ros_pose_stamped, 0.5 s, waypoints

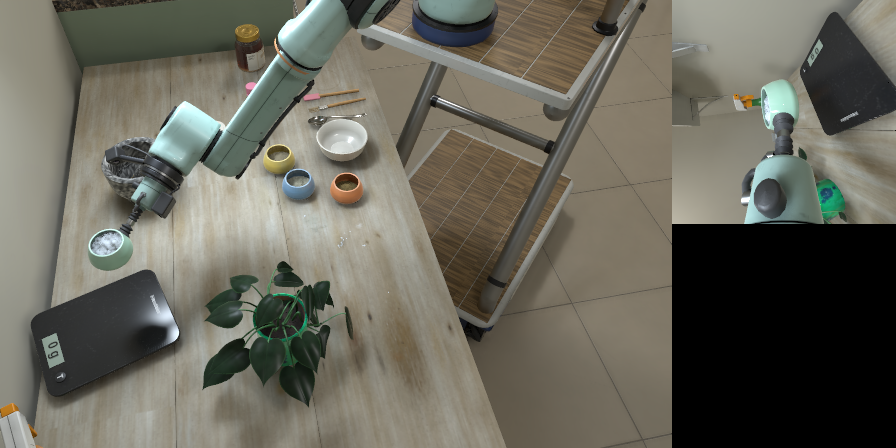R 1022 -247 168, 92 5 -38, -34 -36 -87, 0. Camera 1301 358 895, -52 -36 -78, -56 83 0
pose: {position: {x: 1.0220, y: -0.2470, z: 0.1677}, orientation: {x: -0.691, y: 0.460, z: -0.448, w: 0.332}}
gripper: {position: 0.0000}

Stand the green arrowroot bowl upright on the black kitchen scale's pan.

pose: {position: {x: 1.0789, y: -0.2388, z: 0.0896}, orientation: {x: -0.679, y: 0.474, z: -0.459, w: 0.322}}
